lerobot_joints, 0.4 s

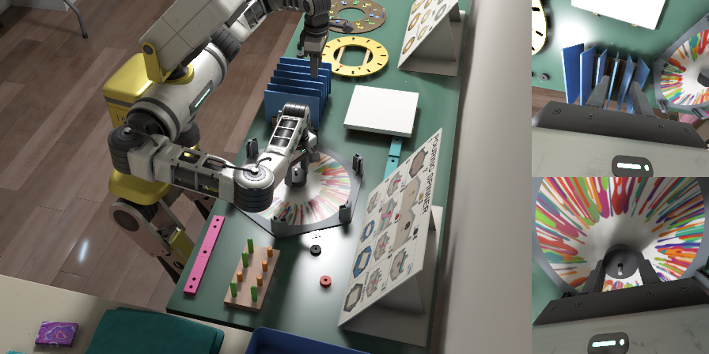R joints 86 2 -96 100 -95 85 -60, 327 74 43, -1 0 -100, -38 -93 0, 52. L joints 142 96 -119 131 102 -111 46, 272 369 184, 0 0 -100, 14 -99 0, 39. Torso joints 349. Base. Camera 789 -1035 1227, -32 64 -70, 91 40 -5
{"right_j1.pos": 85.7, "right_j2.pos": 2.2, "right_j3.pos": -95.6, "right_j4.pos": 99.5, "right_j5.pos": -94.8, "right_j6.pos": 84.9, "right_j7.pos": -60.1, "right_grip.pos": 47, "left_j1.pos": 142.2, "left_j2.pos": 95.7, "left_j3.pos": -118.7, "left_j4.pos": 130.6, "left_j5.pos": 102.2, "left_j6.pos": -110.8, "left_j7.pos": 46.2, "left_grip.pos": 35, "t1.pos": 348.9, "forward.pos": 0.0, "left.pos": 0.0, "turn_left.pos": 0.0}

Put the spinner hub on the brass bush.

{"right_j1.pos": 85.1, "right_j2.pos": 2.1, "right_j3.pos": -96.2, "right_j4.pos": 99.3, "right_j5.pos": -95.6, "right_j6.pos": 84.3, "right_j7.pos": -60.2, "right_grip.pos": 38, "left_j1.pos": 142.2, "left_j2.pos": 95.7, "left_j3.pos": -118.7, "left_j4.pos": 130.6, "left_j5.pos": 102.2, "left_j6.pos": -110.8, "left_j7.pos": 46.2, "left_grip.pos": 35, "t1.pos": 348.9, "forward.pos": 0.0, "left.pos": 0.1, "turn_left.pos": 0.0}
